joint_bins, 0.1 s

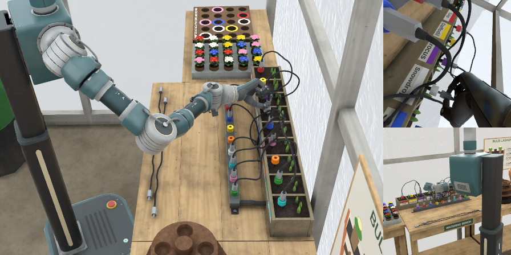R joints 40 42 -60 85 -31 -46 20, 706 -277 144, 65 -71 -27, 75 65 10, 3, tips 18 34 106, 18 58 108, 7 46 62, -11 43 55, -22 42 51. Torso joints 762. Base. Camera -40 -1353 1192, 28 69 -67, 92 -40 -3

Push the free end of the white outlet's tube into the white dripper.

128 128 128 128 128 128 128 0 129 130 127 129 127 127 128 128 128 128 128 128 128 128 128 128 128 128 128
